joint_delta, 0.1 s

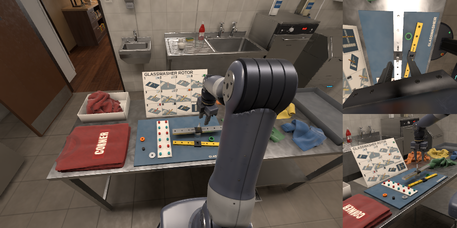R joints 9 31 85 0 63 63, 508 -73 159, 1 0 -100, -95 -31 -1, 41. Torso joints 527. Base. Head -6 45. Camera 22 146 706, 70 -7 -71, -10 -100 0

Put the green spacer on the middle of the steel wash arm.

R522499515500490281500 B500500500
